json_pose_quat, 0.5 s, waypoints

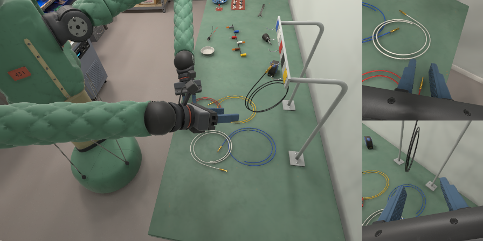R 843 415 279, 29 87 -39, 88 -9 47, 60. L 629 436 92, 67 -43 -60, -53 -85 1, 24. Camera 1102 115 764, -54 30 -79, 60 79 -11
{"right": {"position": [0.843, 0.415, 0.279], "rotation": [0.194, -0.525, -0.647, -0.518], "gripper": 0.060}, "left": {"position": [0.629, 0.436, 0.092], "rotation": [0.130, 0.860, -0.244, 0.429], "gripper": 0.024}}

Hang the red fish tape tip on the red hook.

{"right": {"position": [0.843, 0.416, 0.279]}, "left": {"position": [0.620, 0.431, 0.055], "rotation": [0.109, 0.893, -0.292, 0.324]}}
